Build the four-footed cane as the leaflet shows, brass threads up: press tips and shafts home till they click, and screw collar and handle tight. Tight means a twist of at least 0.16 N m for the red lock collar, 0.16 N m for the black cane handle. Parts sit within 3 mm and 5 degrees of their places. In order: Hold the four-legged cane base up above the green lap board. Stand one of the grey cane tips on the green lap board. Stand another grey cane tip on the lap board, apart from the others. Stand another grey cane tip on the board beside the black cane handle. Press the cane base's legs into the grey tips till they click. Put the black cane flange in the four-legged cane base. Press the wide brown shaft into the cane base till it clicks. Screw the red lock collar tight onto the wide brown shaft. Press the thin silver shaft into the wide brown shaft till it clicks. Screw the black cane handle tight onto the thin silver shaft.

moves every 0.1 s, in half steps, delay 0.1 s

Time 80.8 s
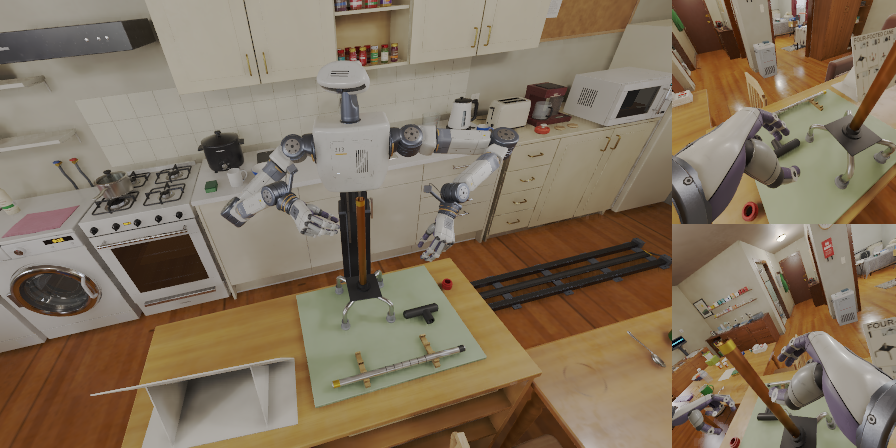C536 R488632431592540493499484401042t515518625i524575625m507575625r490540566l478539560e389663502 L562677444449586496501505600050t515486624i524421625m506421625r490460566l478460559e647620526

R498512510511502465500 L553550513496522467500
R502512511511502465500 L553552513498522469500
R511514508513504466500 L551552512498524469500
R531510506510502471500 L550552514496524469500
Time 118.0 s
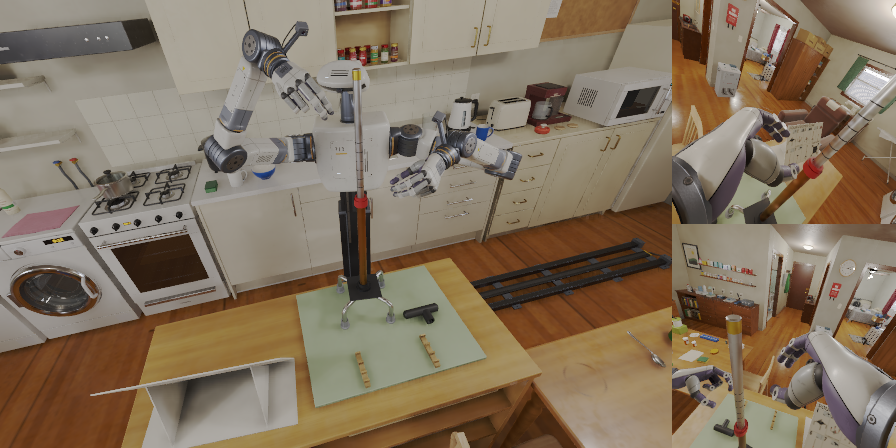C536 R489550427558580486518470406036t515521624i524573625m506572625r490540566l478539560e410586468 L533603427412547501507510599043t515483624i523424626m506425625r491460566l478461559e636625493

R494520509513504464500 L527550485498506461500
R494520509513502466500 L527552485498508461500
R494522509513502466500 L526560483497512465500
R494522509511504464500 L524566482494516466500
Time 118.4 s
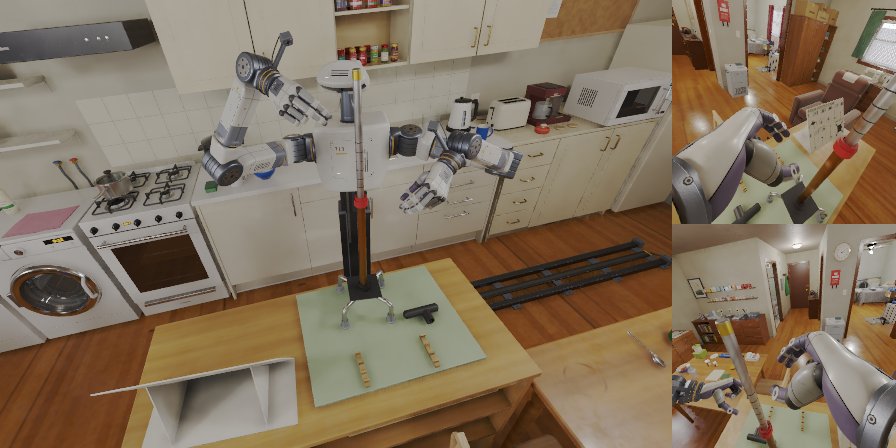C536 R488554429576564491508476403036t515521624i524573625m506572625r490540566l478539560e404597468 L539614424428570504514509599043t515483624i523424626m506425625r491460566l478461559e635624492

R494522509511504464500 L526576483492522470500e500510502
R496520511513502466500 L523578486489526473500e503512507
R496520511513502466500 L523580488486530479500
R496522511513502464500 L521582488487532481500
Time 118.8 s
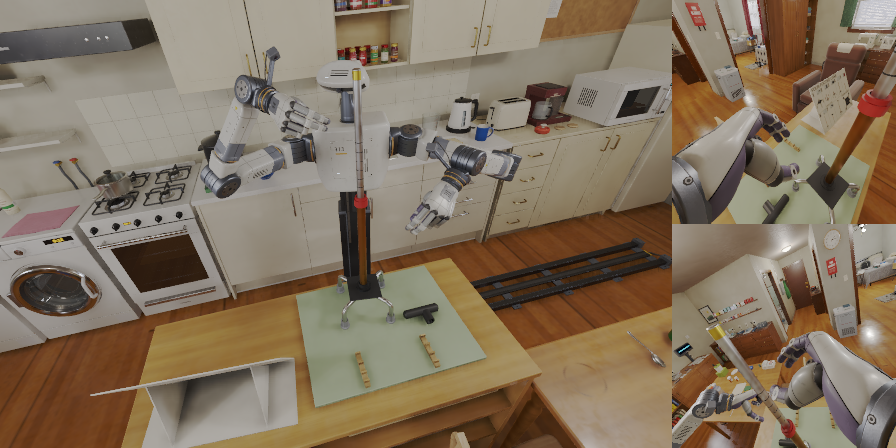C536 R488557431590543493500483401036t515521624i524573625m506572625r490540566l478539560e399609469 L544630421445583509532511594043t515483624i523424626m506425625r491460566l478461559e635626491

R496522509513502464500e476556520 L519582487487532483500
R496522509513504464500 L517582487487532483500
R500524510511504464500 L518582489487534483500
R508522510511502465500 L518580489487534481500
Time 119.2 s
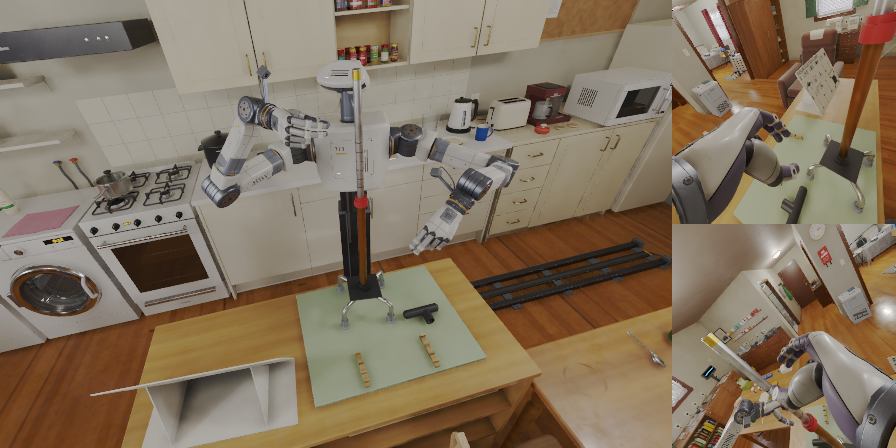C536 R487561434598518493494493400036t515521624i524573625m506572625r490540566l478539560e394620473 L549648418458590512555514582043t515483624i523424626m506425625r491460566l478461559e634631492

R531518506510502471500 L518582489487532481500
R553512502508502481500 L520582490487532483500
R566506499504500489500 L520584490487534483500
R568502497 L520582490487534483500
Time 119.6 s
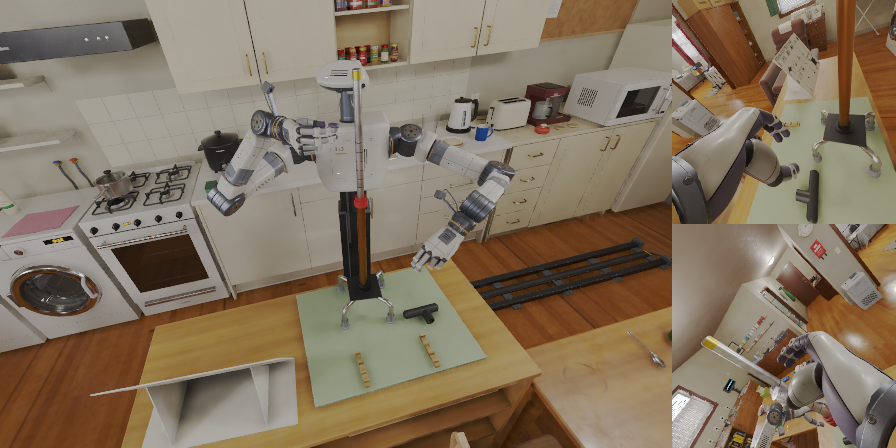C536 R495563435600500492492500400036t515521624i524573625m506572625r490540566l478539560e397628472 L553665416473595512574513566043t515483624i523424626m506425625r491460566l478461559e632637491

R560500498 L518582489485532483500e486520489
R547500497 L518582489485532483500e486518489
R537500497 L518584491487532483500e484518487
R529500498 L518586491487532483500e480524486
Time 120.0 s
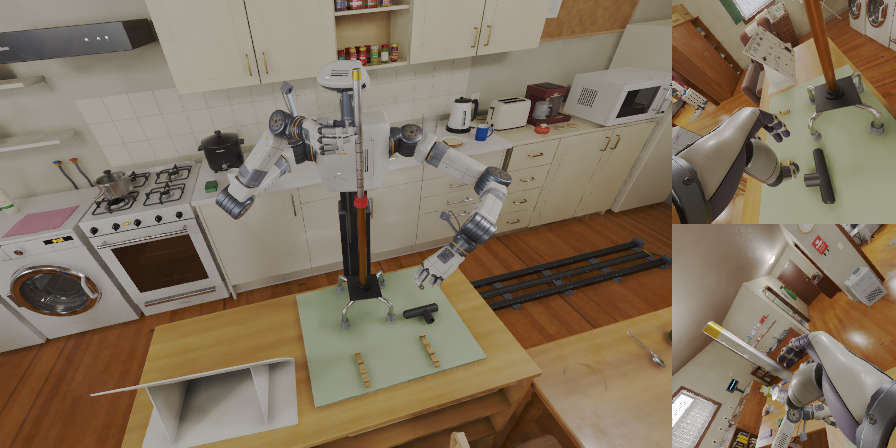C536 R506563434600499493493500400036t515521624i524573625m506572625r490540566l478539560e406628465 L558682414487599508589508545043t515483624i523424626m506425625r491460566l478461559e629641489

R527500499 L518592491487530483500
R523500498 L516600493489528485500
R515500499 L511602496494518491500
L505598497497508495500
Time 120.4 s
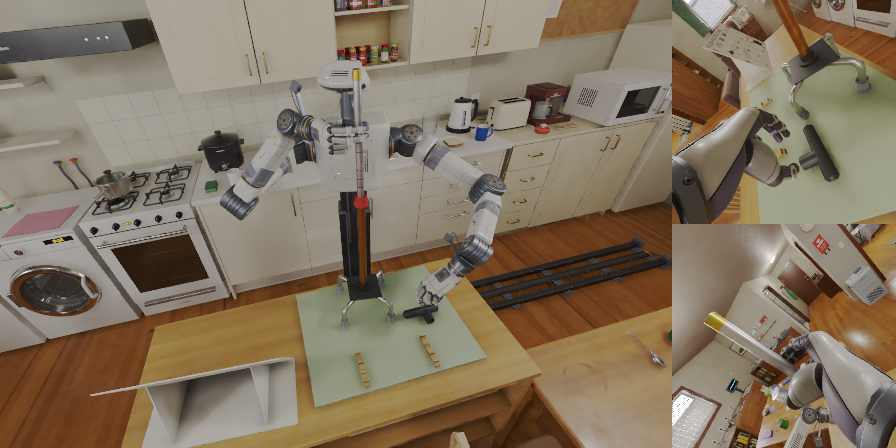C536 R512563433600499493493500400036t515521624i524573625m506572625r490540566l478539560e411627462 L562702412498600501597501525043t515483624i523424626m506425625r491460566l478461559e624647486

L500578500498502498500
L500560500
L500544500
L500536500
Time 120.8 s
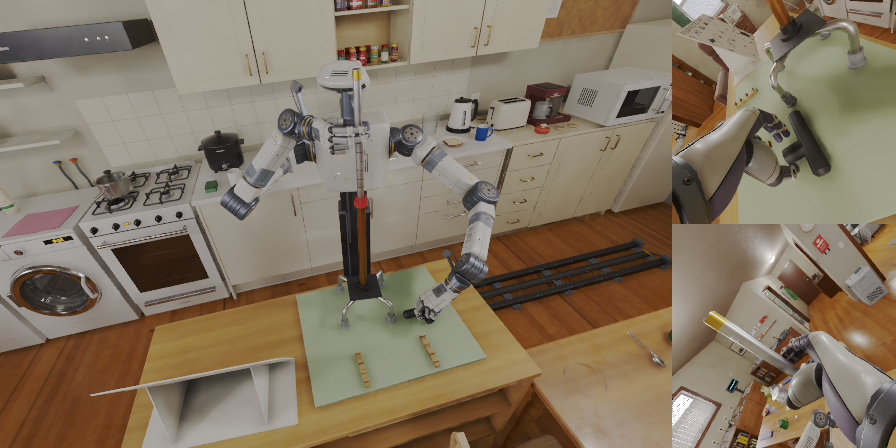C536 R512563433600499493493500400036t515521624i524573625m506572625r490540566l478539560e411626462 L562718412500600501597500523043t515483624i523424626m506425625r491460566l478461559e620654486

L500520500
hold
R500500500
hold
Rt501507500i497494500m498493500r500497501
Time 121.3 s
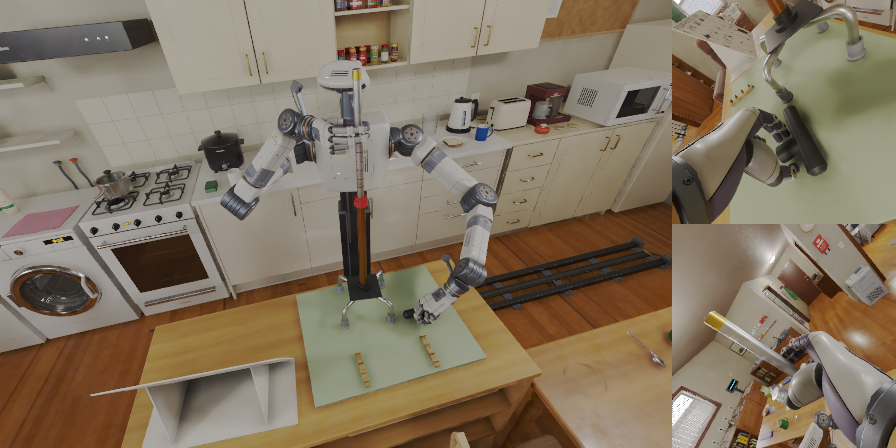C536 R512563433600499493493500400036t515521624i524573625m506572625r490540566l478539560e411626462 L562722412500600500597500523043t515483624i523424626m506425625r491460566l478461559e619656486

Rt501513500i499495501m498491498r499501506
Rt501514499i499489497m499489496r499501506
Rt502515498i500488497m500489495r500501506
Rt502516497i499489497m500490495r500499504
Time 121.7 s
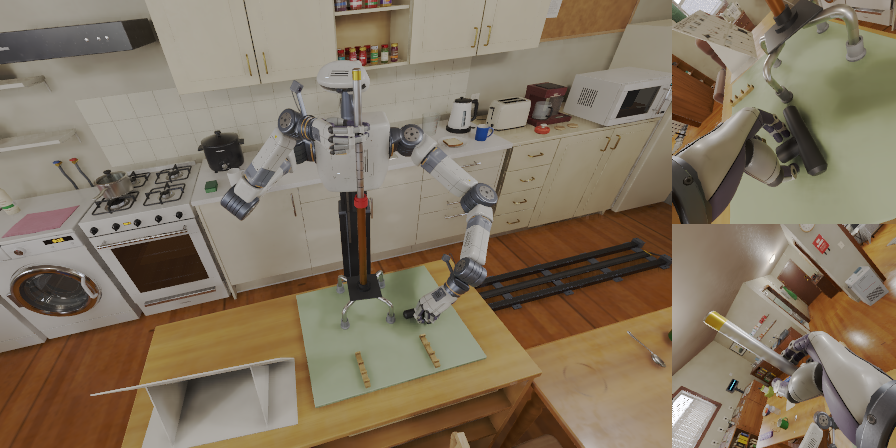C536 R512563433600499493493500400015t516534624i522564624m504562622r489540572l478539560e411626462 L562722412500600500597500523043t515483624i523424626m506425625r491460566l478461559e619656486

Rt502513498i499489496m500490495
Ri499489495m500490494r500499503
Rt501506498i499489495m501490494r500500504
Rt501507498i499489495r500501505l500500499
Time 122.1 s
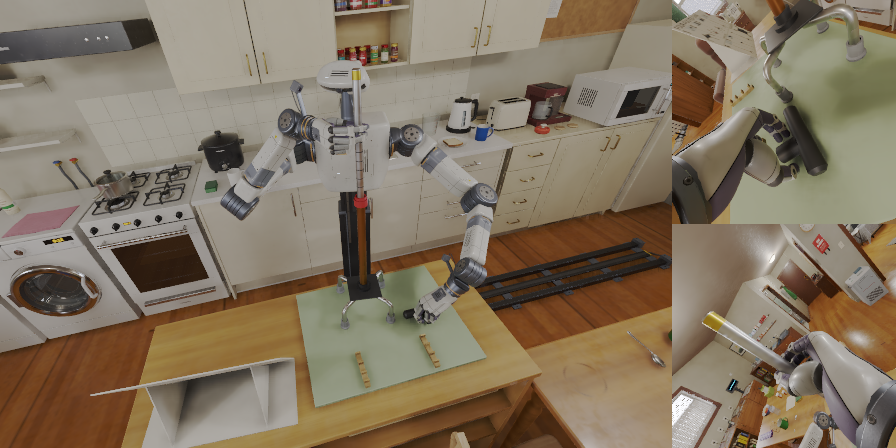C536 R512563433600499493493500400000t518544623i522556622m504555619r490538574l478539560e411626462 L562722412500600500597500523043t515483624i523424626m506425625r491460566l478461559e619656486

Rt501506498r500502506
Rt501505498i499490495r500503507
hold
Rr500503507
Lt500494500i500507500m500506500
R500504500r500503507 Lt500488500i500512500m500512500
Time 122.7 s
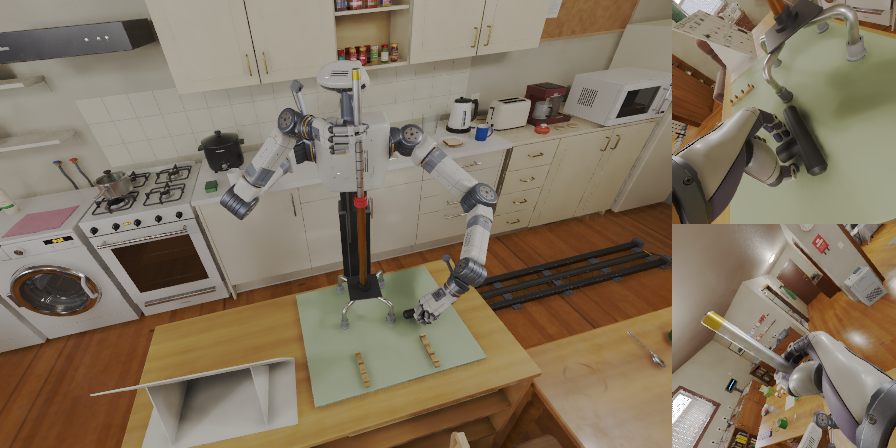C536 R512563433600500492492501400000t518544623i522555621m505554619r490537575l478539559e411626462 L562722412500600500597500523043t515483624i523424626m506425625r491460566l478461559e619656486

R500506500 L498502502i500511500
R500510500r499503507 Lt500496500m500505500
R500512500r498503507 Lt500496499i500503499m500502499
R500512498 L500504500t501485496i499507498m500506497r499499498l501499498
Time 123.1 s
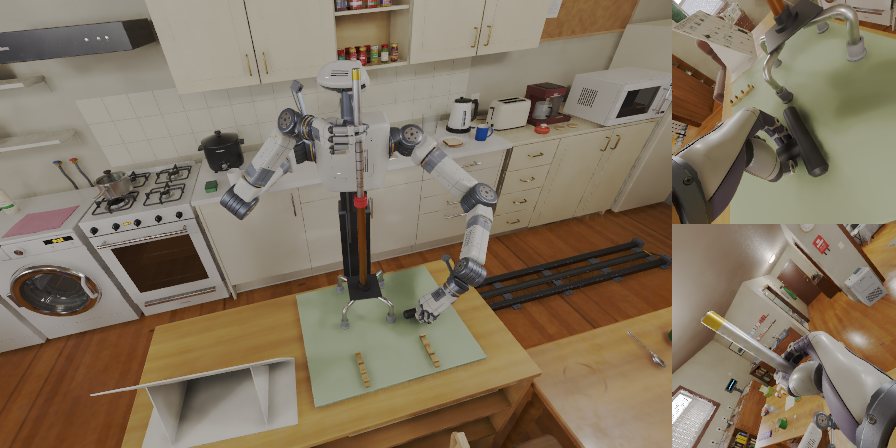C536 R512563433600500492492500400000t518544623i522555621m505554619r491537575l478539559e411626462 L562722412500600500597500523026t515475625i524434626m506434626r491460566l478461559e619656486

L500506498t502474491i498512496m500511495r500500497
Lt503472490i498514495m500512495l501499497
Rr500503507 L498506500t503472490i498515495m499513495r500500497
R501512496r501503507 Lr500500497l500500498
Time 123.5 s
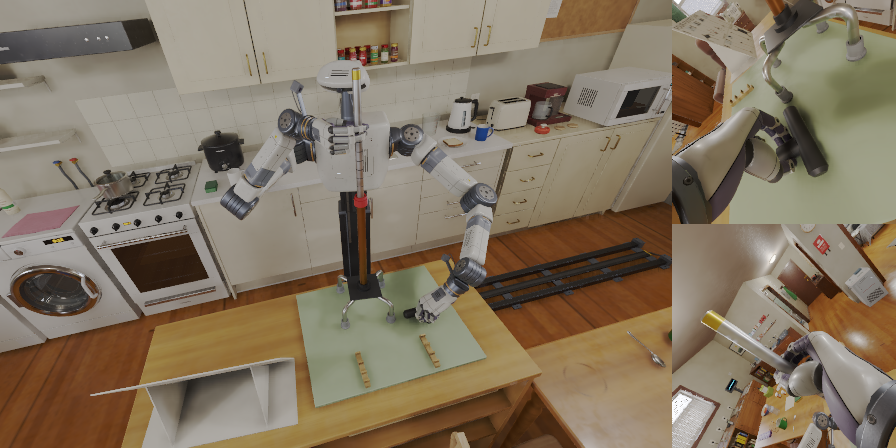C536 R512564434600500493493500400000t518544623i522555621m505554619r489537575l478539559e411627462 L562722412500600500597500523024t516473624i523435625m506435625r490460563l479460557e618656486

L498508500l500500498
Ri499491496 Lm500513495r500500497l500500498
R501512496 L500506498
L500488498r500499497l500499498e507488497
Rr500503507 L498462498
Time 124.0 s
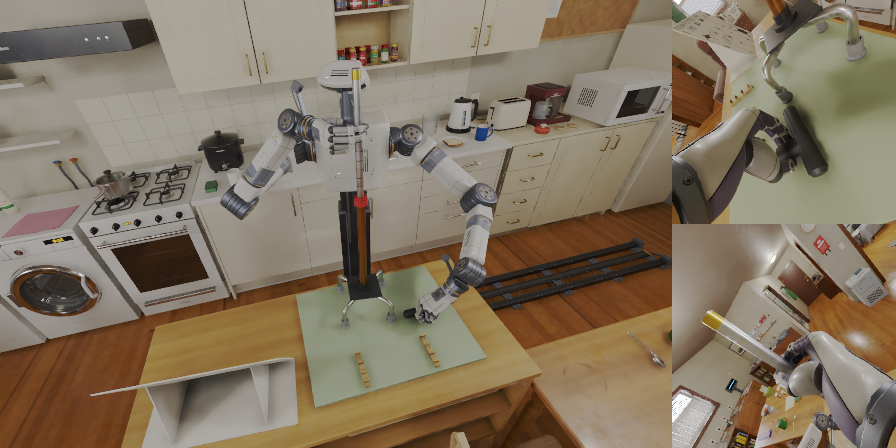C536 R512564434600500493493500400000t518544623i522555621m505554619r491537575l478539559e411627462 L562722412500600500597500523023t515473624i523435625m506435625r490460559l479460554e618656486

L498436498
Rr499503507 L498420502500498502500t502473490r499499499l500499498
L498408502503492505500
Rr498503507 L496404501507486507500
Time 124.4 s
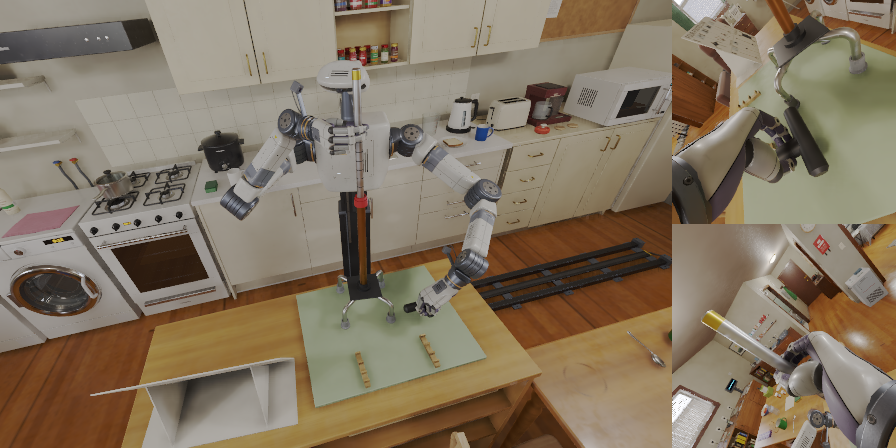C536 R512564433600500493493500400000t518544623i522555621m505554619r491537576l478539559e411627462 L562711412500600500597500524023t516473624i523435625m506435625r490459557l478459552e622651486

L494398501508480510500t502474491r500499499
L491392504510476512500e525460507
L491390506509476514500e525458509
L493388507509474514500
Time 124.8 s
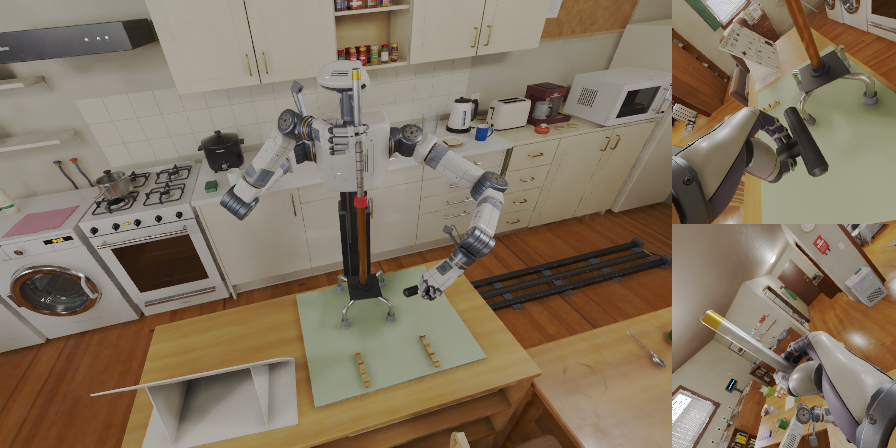C536 R512564433600500493493500400000t518544623i522555622m505554619r489537576l478539559e411627462 L560690413493600505593505536023t515473624i523435625m506435625r490458556l478458551e627644488

Rr501504507 L493390505509474514500
L491392504511474515500t502475492i498513496m499512496r500499499
L491390504511474515500
L491390504509474514500
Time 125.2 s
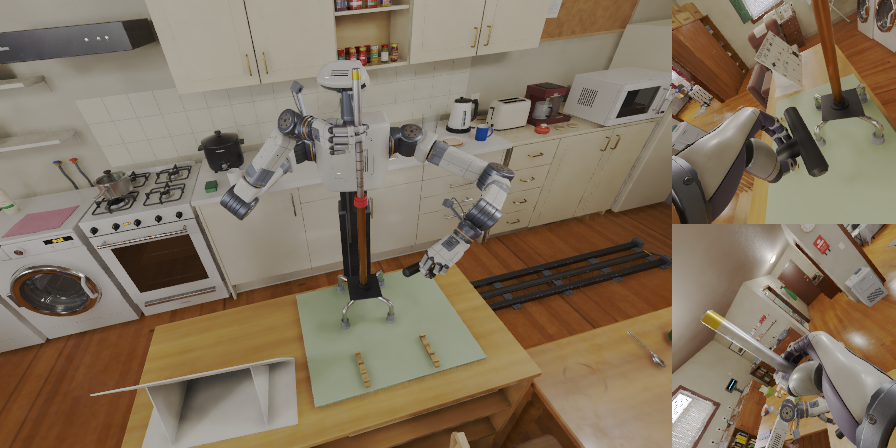C536 R512564434600500493493500400000t518544623i522555622m505554619r490537576l478539559e411627462 L558666414481598509584511554023t515473624i523435625m506435625r490458556l478458551e631637489

L493390507509474514500t502476492e510460500
L493390507511474515500i499513496m500511495e509456498
Rr498503507 L491390506512474513500e505460495
L491390504510474512500
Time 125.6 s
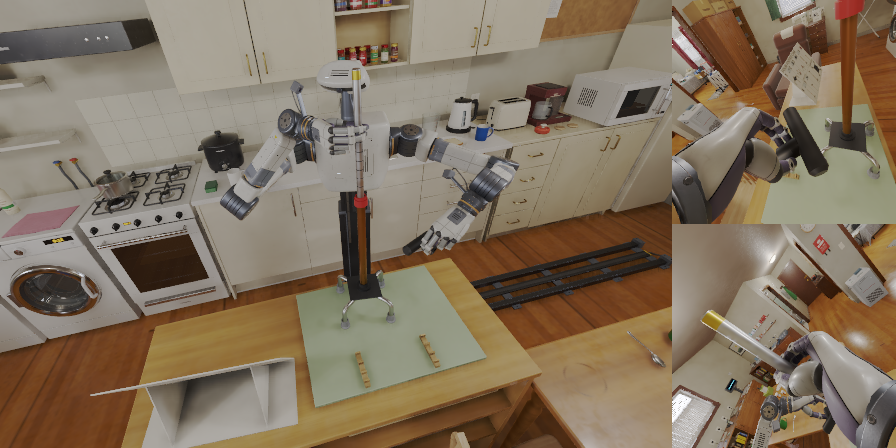C536 R512564434600500493493500400000t518544623i522555622m505554619r491537576l478539559e411627462 L556643416470595512571514569023t515473624i523435625m505435625r490457556l478458551e633629489

L491390504509474514500
L493390507509474514500
L493392507509474514500
Rr501504507 L491392506511474515500
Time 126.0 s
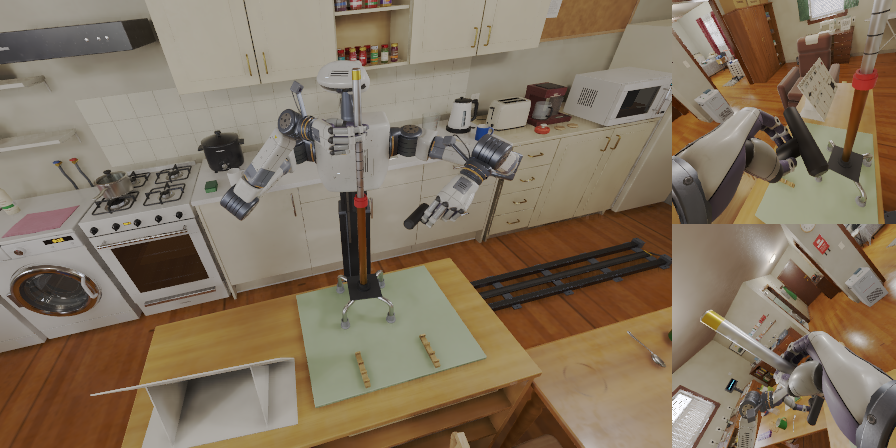C536 R512564433600500493493500400000t518544623i522555622m505554619r489537576l478539559e411627462 L554620418459591511555515582023t515473624i524435625m506435625r490457556l478458551e632621487

L491390506511474515500
L490390508509474516500e489452485
L488390510509476518500e488450487
L488394510510478520500e486452487
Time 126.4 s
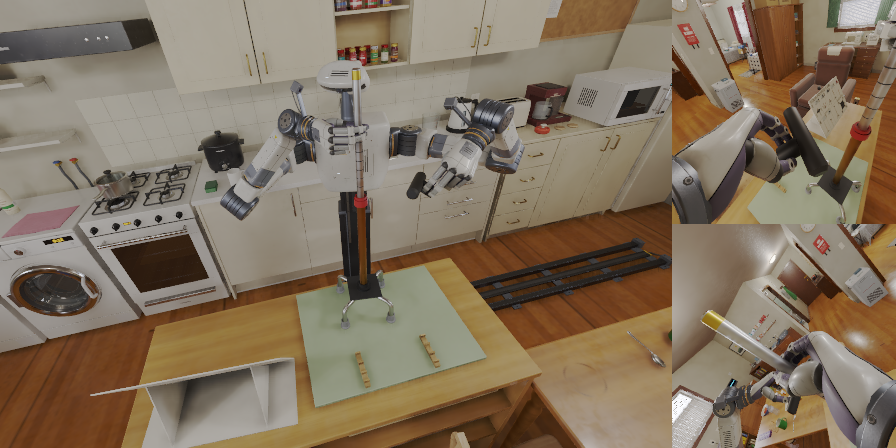C536 R512564433600500493493500400000t518544623i522555622m505554619r491537576l478539559e411627462 L552596419448585509537513592023t515473624i524435625m506435625r490457556l478458551e630612483

L485392511509480524500
Rr499503507 L483396513509482526500
Rr498503507 L481396515508486530500
L478398516507488534500
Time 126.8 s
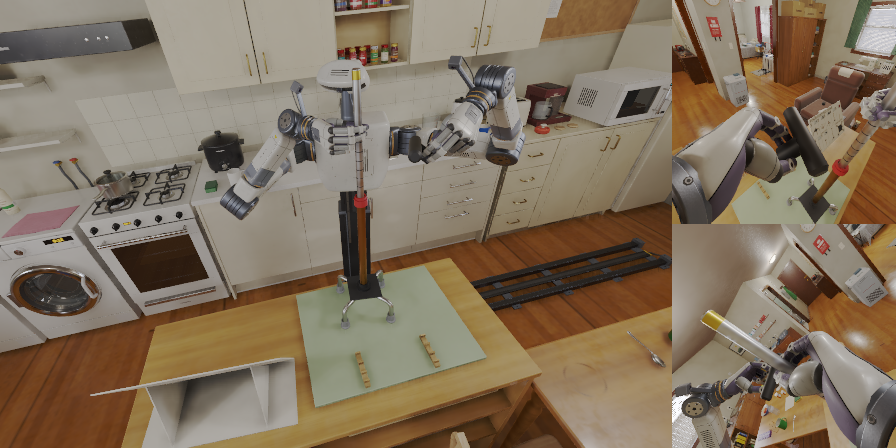C536 R512564433600500493493500400000t518544623i522555622m505554619r491537576l478539559e411627462 L549574422434575506521511597023t515473624i524435625m506435625r490457556l478458551e627603480

L476404518507490536500
L476408520507490538500e490474498
L476412518505492538500
Rr501504507 L476412518504492540500
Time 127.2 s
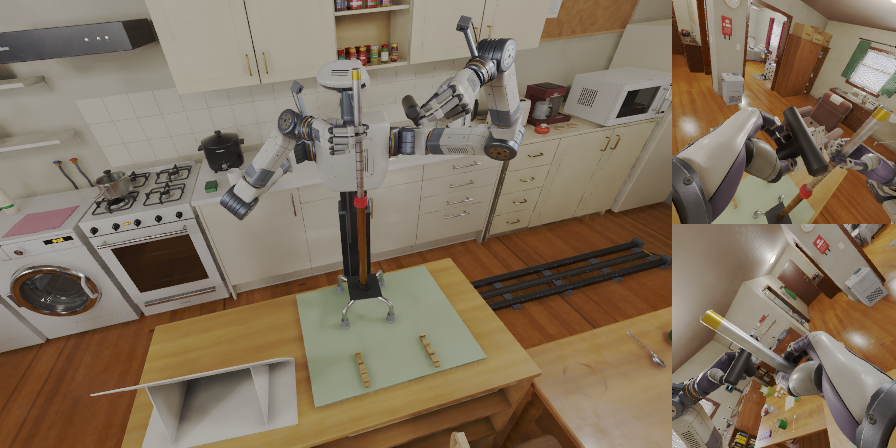C536 R512564433600500493493500400000t518544623i522555622m505554619r489537576l478539559e411627462 L543553426417555503510509599023t515473624i524435625m506435625r490457556l478458551e623597479

L474414517505494538500
L474416519505494538500
Rr500504507 L472414519504492540500
L468416518505492538500
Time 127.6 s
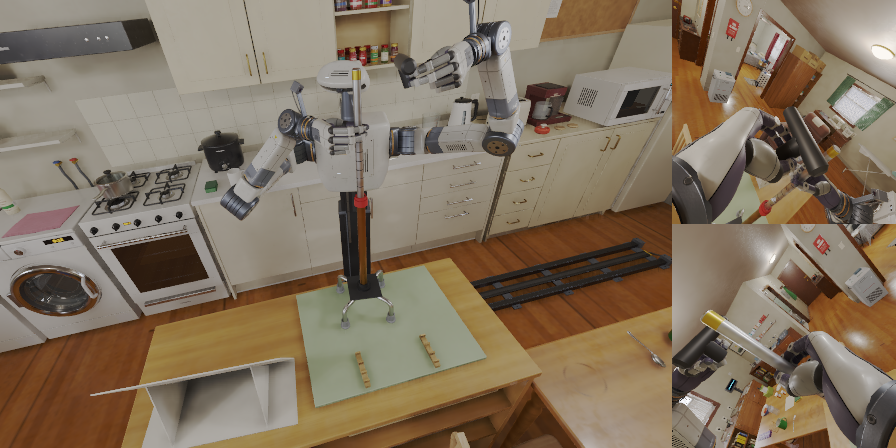C536 R512564433600500493493500400000t518544623i522555622m505554619r491537576l478539559e411627462 L538533430405531501503507600023t515473624i524435625m506435625r490457556l478458551e621593477

L448424514505492536500e477466493
Rr499503507 L427438510506492532500
Rr498503507 L408464502506494522500
L403488495504496511500
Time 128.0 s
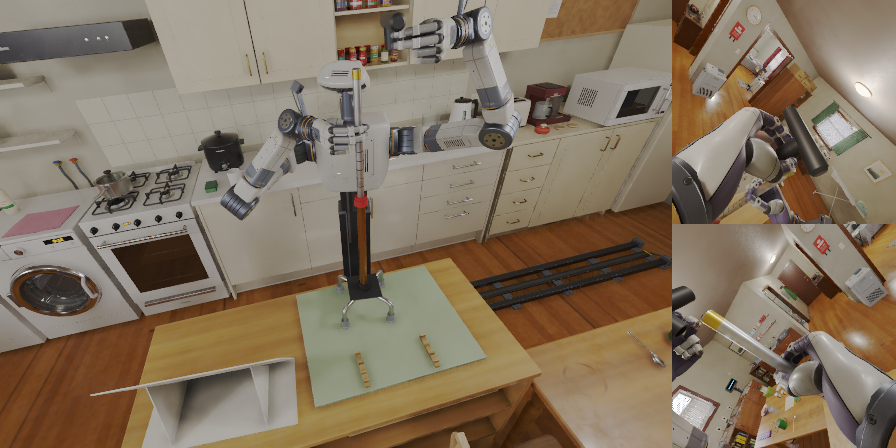C536 R512564434600500493493500400000t518544623i522555622m505554619r491537576l478539559e411627462 L527516433400506496496503600023t515473624i524435625m506435625r490457556l478458551e615586475

L422510491503496507500
L448520494
L474526497502498502500
L492524498
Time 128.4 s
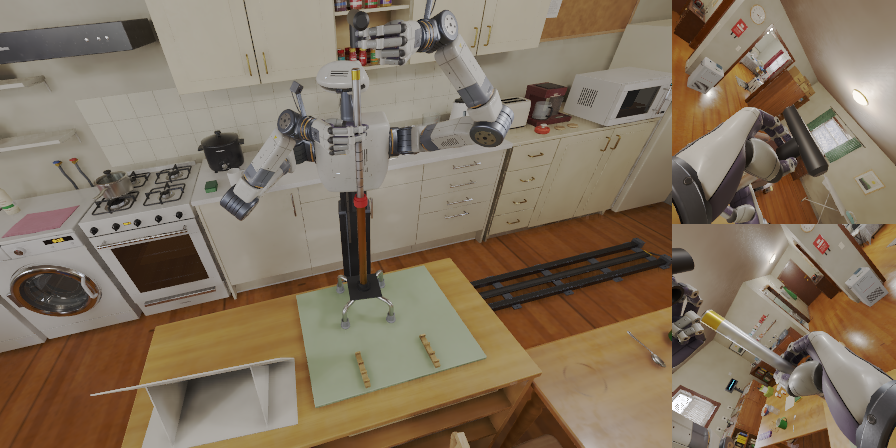C536 R512564433600500493493500400000t518544623i522555622m505554619r489537576l478539559e411627462 L511516432400500493493500600023t515473624i524435625m506435625r490457556l478458551e608582471

Rr501504507 L500524498
L500522498
L500514498
hold
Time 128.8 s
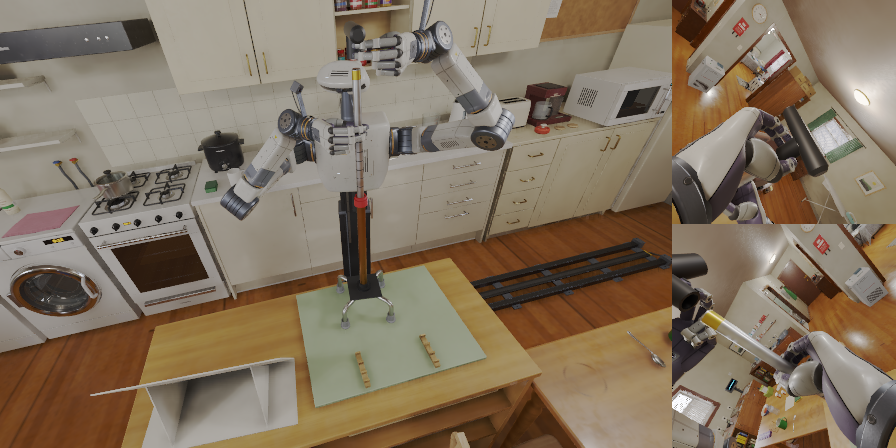C536 R512564434600500493493500400000t518544623i522555622m505554619r491537576l478539559e411627462 L510521432400500493493500600023t515473624i524435625m506435625r490457556l478458551e609585471

hold
Rr498503507
Rm499491494
hold
Rm500492494 L498500498
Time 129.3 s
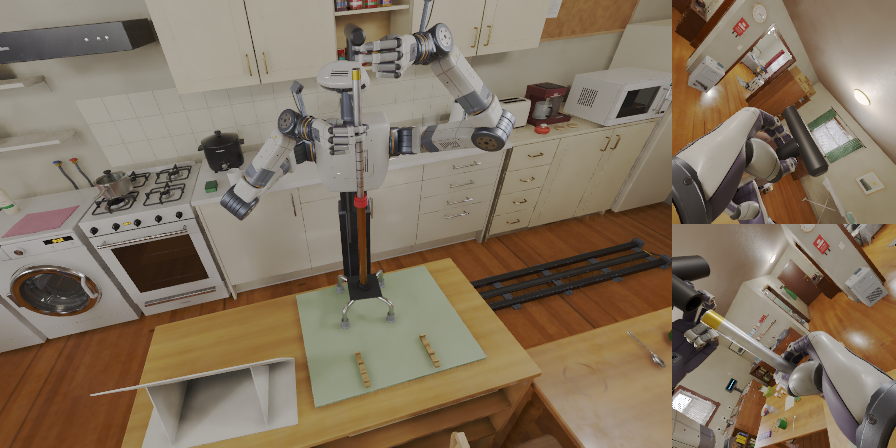C536 R512564434600500493493500400000t518544623i522555622m505554619r490537576l478539559e411627462 L510522432400500493493500600023t515473624i524435625m506435625r490457556l478458551e609585471

Rm501494496
L498502498
Rr501504507
hold
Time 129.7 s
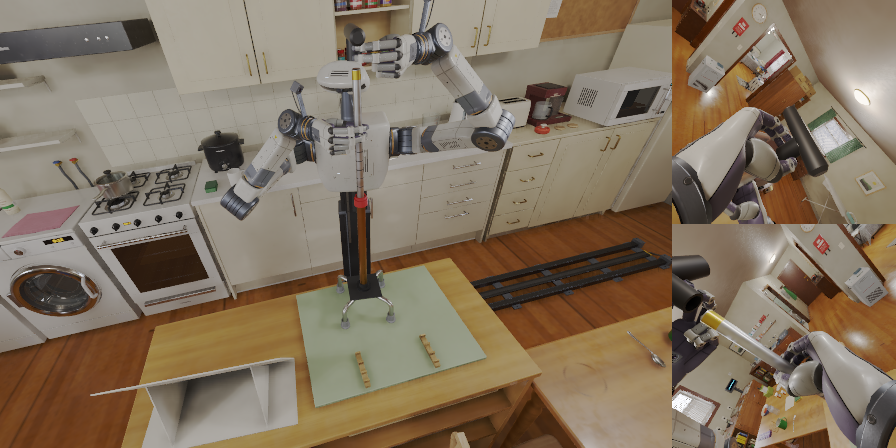C536 R512564434600500493493500400000t518544623i522555622m504554620r489537576l478539559e411627462 L510522432400500493493500600023t515473624i524435625m506435625r490457556l478458551e609585471

hold
L502504498
L504508501500500502500e511504506
Rr498503507 L504512501500502502500
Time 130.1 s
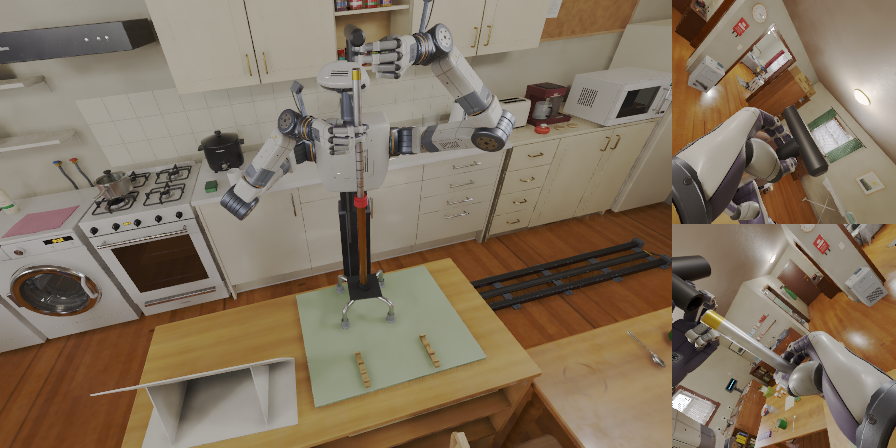C536 R512564434600500493493500400000t518544623i522555622m504554620r491538576l478539559e411627462 L510522432400500493493500600023t515473624i524435625m506435625r490457556l478458551e609586471

L504512501498502502500
L504514501
L502514500
L500516498
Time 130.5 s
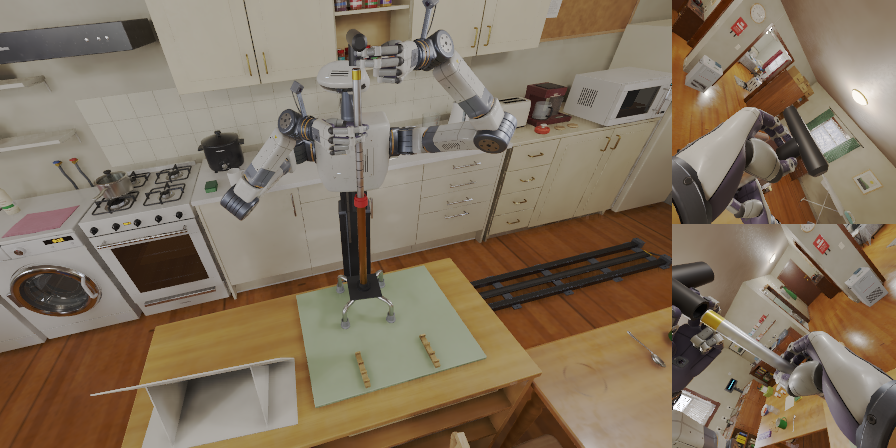C536 R512564434600500493493500400000t518544623i522555622m504554620r489537576l478539559e411627462 L511525433400498494494501600023t515473624i524435625m506435625r490457556l478458551e612588471

L498516498
L498516498
Rr501504507 L500514498
L500514498
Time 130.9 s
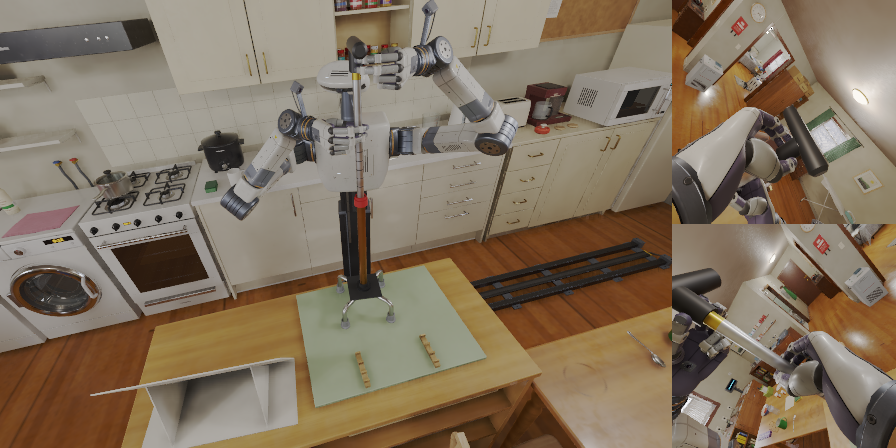C536 R512564434600500493493500400000t518544623i522555622m504554620r489537576l478539559e411627462 L511528433400498494494501600023t515473624i524435625m506435625r490457556l478458551e613590472

L500514500
hold
Rr499503507 Lt502475491i498514496m500511496
Rr498503507 L498500498
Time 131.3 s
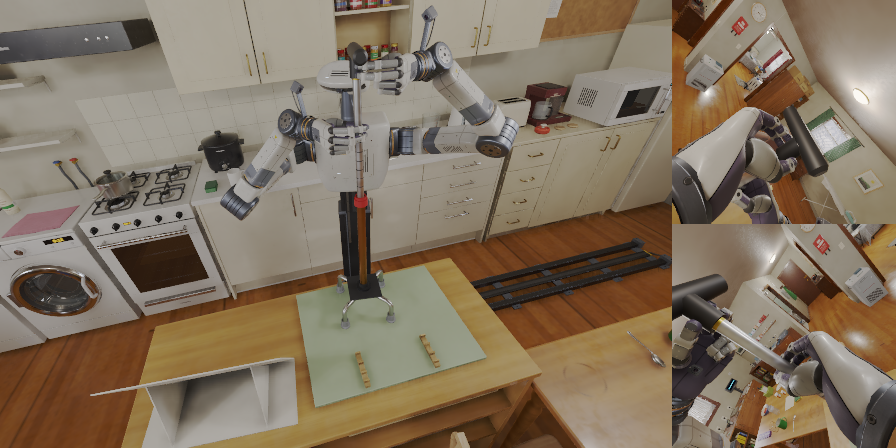C536 R512564434600500493493500400000t518544623i522555622m504554620r491538576l478539559e411627462 L511530433400498494494501600023t515473624i524435625m506435625r490457556l478458551e614591472

hold
Lt502481494i499510497m500509497
Rr499503507 L500500498t501494499i500504499m500503499
R501512496 L502500498t500501500i500499500m500499500
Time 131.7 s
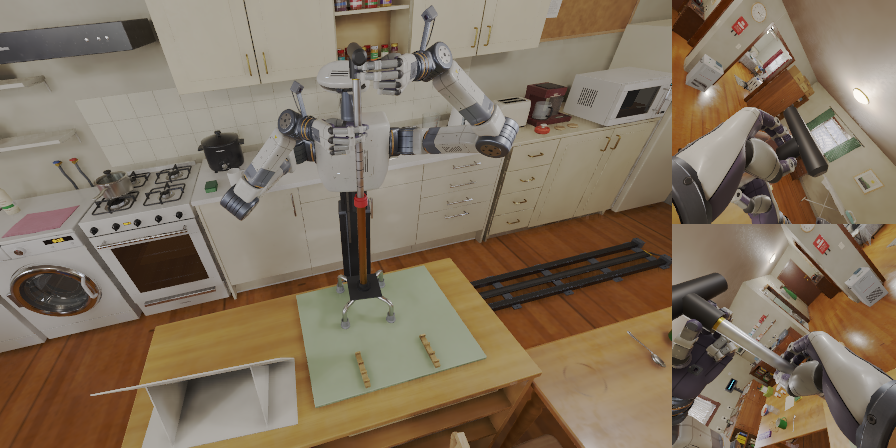C536 R512564434600500493493500400000t518544623i522555622m504554620r490537576l478539559e411627462 L511530433400498494494501600023t515473624i523435626m506435625r490457556l478458551e614591472

Lt500503500i500497500m500497500
Rt500506497 L506500499t500504500i500495500m500495500
Rt500511496r501504507 L527500499t500516499i500483499m500483499r500502504l500501504
Rt500515494 L549502500t500525500i500473500m500474500l500501503
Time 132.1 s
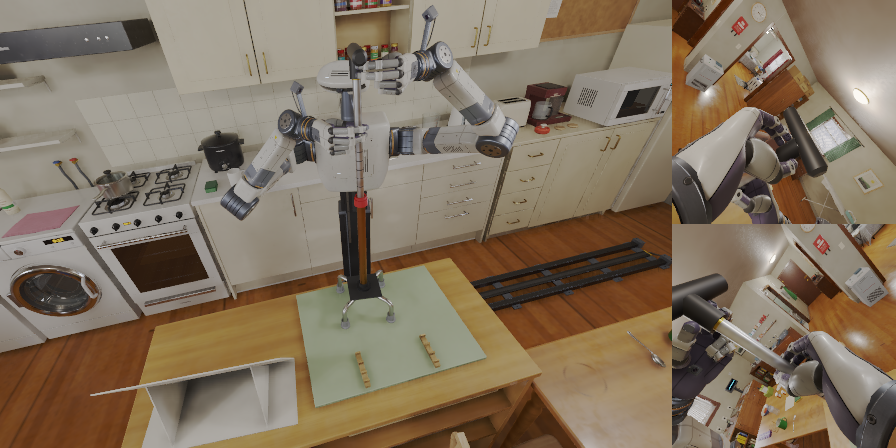C536 R512564434600500493493500400000t518544623i522555622m504554620r489537576l478539559e411627462 L511530433400498494494501600030t515476624i524432626m506432626r490457556l478458551e614592472

Rt500518492 L567500501t500528500i500471500m500471500r500502507l501502506
R503512496t500519492m501493495 L571496502499500496500r500501505l500500503e538512532
L560480498491500486500r500500504l500500503
Rt499519491r499503507 L540464494483500474500r500500502l500500502
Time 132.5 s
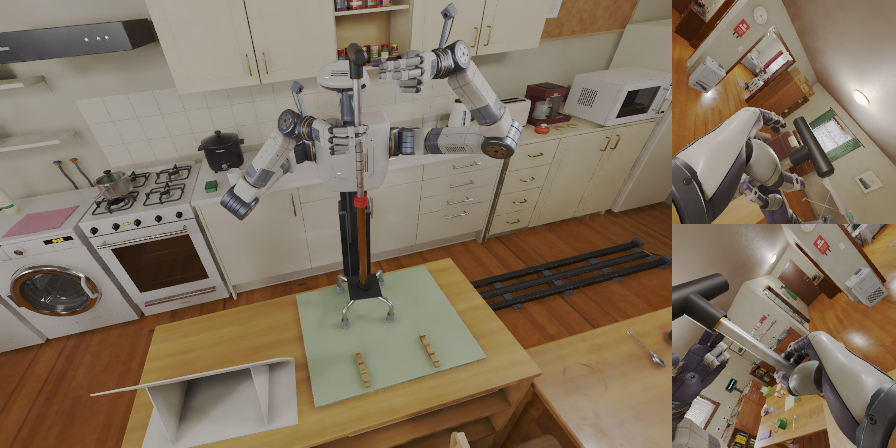C536 R512564434600500493493499400000t518546622i522556622m504555620r491538576l478539559e411627462 L524530433400499493493501600089t515505625i524400626m506401626r490460562l478460556e621595477

L520456492480502469500r500500502
L510452490478502467500r500500502
L506454489478500467500l500500501
L506454489478500467500r500500501
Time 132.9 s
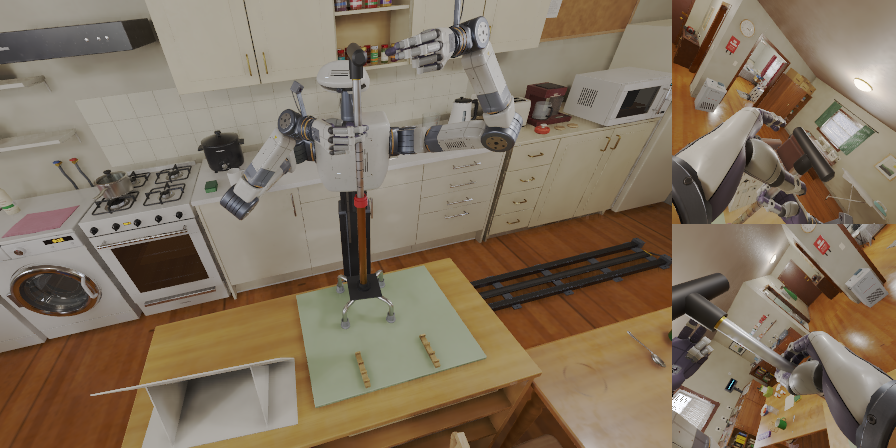C536 R512564434600500493493499400000t517546622i522557622m505555620r490538576l478539559e411627462 L530522432402518493496516599094t515508624i524399626m506399626r490460565l478460558e618588477

L506454491478500467500
L506454491478500469500
L506452489478500469500l501501501
L504454489478500467500
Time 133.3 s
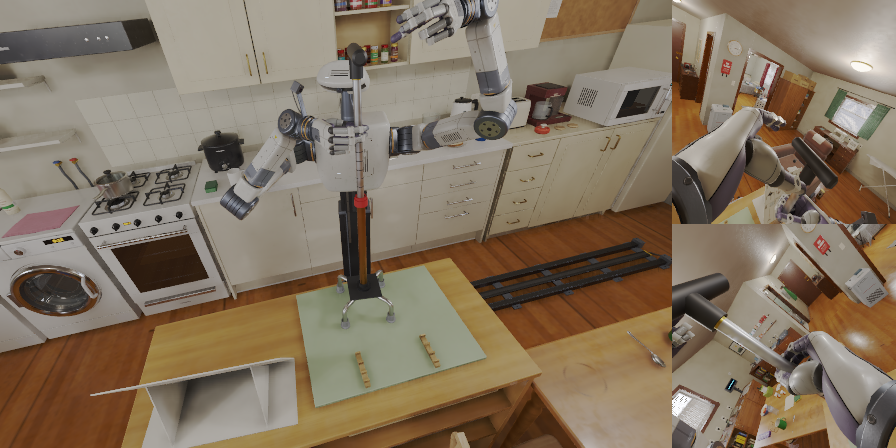C536 R512564434600500493493499400000t517546622i522557622m505555620r490538576l478539559e411627462 L532513431409539489503533594094t515508624i524399626m506399626r490460566l478460559e611577476

L504454491478500467500
L500458490476500469500
L494466487476500469500
L485476483478498467500
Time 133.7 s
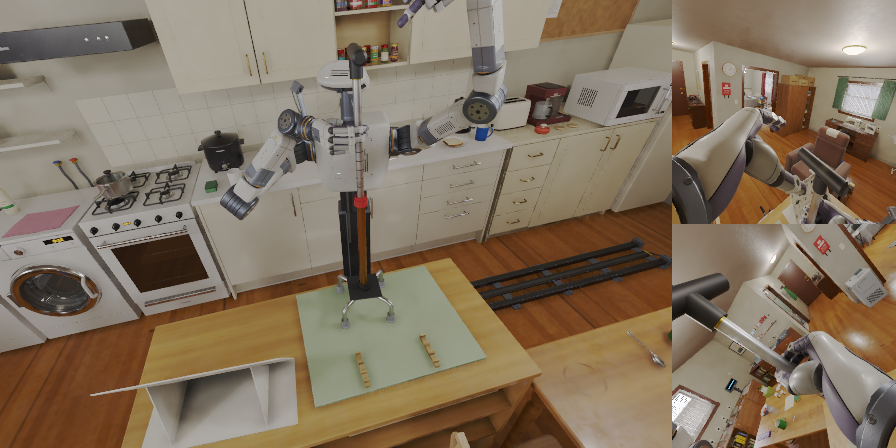C536 R512564434600500493493499400000t517546622i522557622m505555620r490538576l478539559e411627462 L533504429420557481512546588094t515508624i524399626m506399626r490460566l479461560e601565478

L474490478478498467500
L464500476478500469500
L460506474478500469500
L458510473478500467500
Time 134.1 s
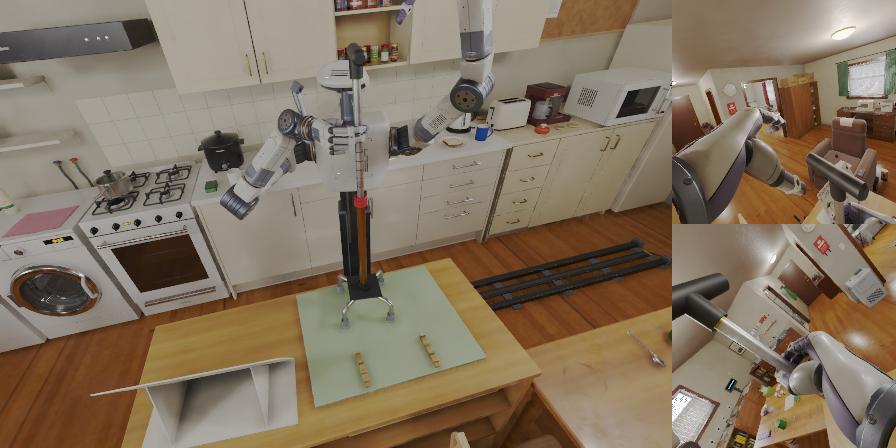C536 R512564434600500493493499400000t517546622i522557622m505555620r490538576l478539559e411627462 L528501425435570471524556579094t515508624i524399626m506399626r490460566l479461560e591558480

L456512473478500467500e465482503
L454512475478500469500
L458518475478500469500
L462530476481500472500
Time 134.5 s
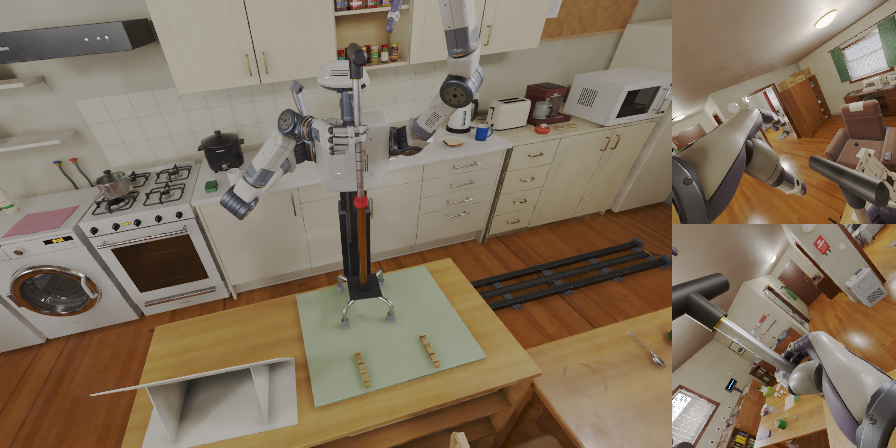C536 R512564434600500493493499400000t517546622i522557622m505555620r490538576l478539559e411627462 L520504420452577459538561570094t515508624i524399626m506399626r490460566l479461560e584554480

L475544483487500481500
L488554489493500493500
L501552494
L503542496
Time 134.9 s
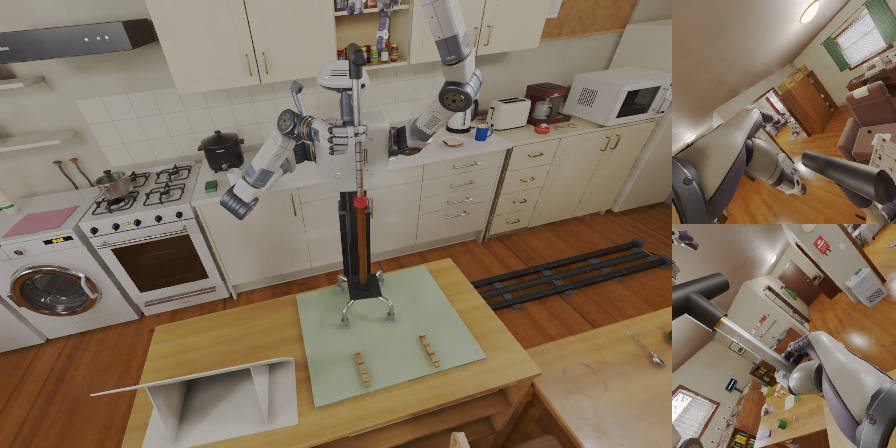C536 R512564434600500493493499400000t517546622i522557622m505555620r490538576l478539559e411627462 L514512417464579450547562563094t515508624i524399626m506399626r490460566l479461560e585558477

L500526498
hold
hold
hold
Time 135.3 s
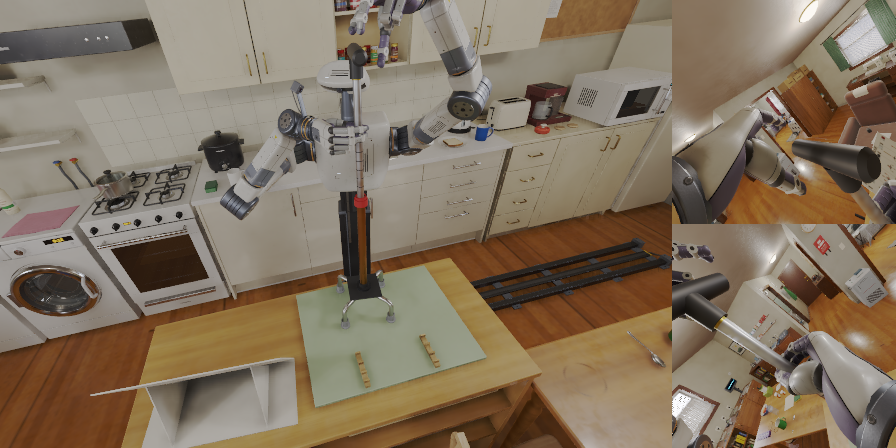C536 R512564434600501493493499400000t517546622i522557622m505555620r490538576l478539559e411627462 L515518417463579450547562563094t515508624i524399626m506399626r490460566l479461560e589562475

hold
hold
hold
L501500494
hold
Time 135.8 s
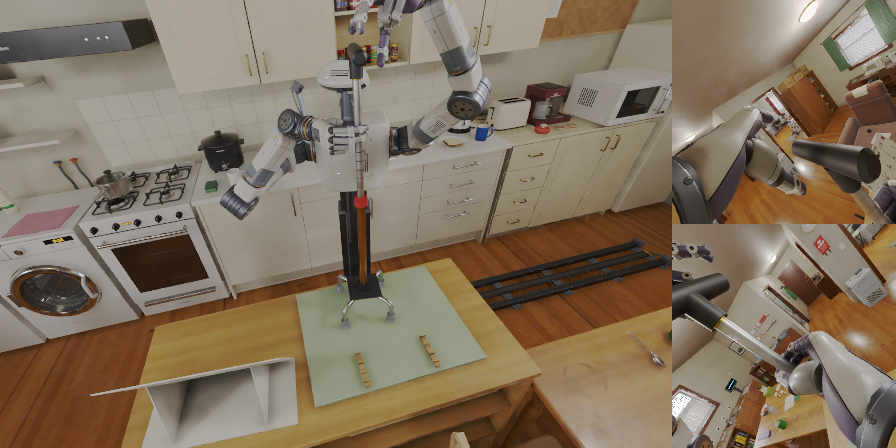C536 R512564434600500493493499400000t517546622i522557622m505555620r490538576l478539559e411627462 L515518417463579450547562563094t515508624i524399626m506399626r490460566l479461560e589562475

hold
hold
L489502484
L477504473
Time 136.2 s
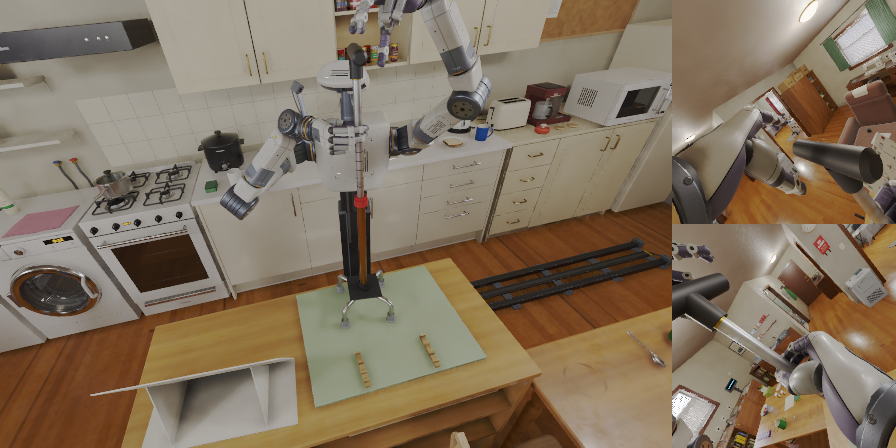C536 R512564434600500493493499400000t517546622i522557622m505555620r490538576l478539559e411627462 L515517417463579450547562563094t515508624i524399626m506399626r490460566l479461560e589562475

L458504463500500498500
L442502464e450486496
L420502482e443482501
L407502506e442482503
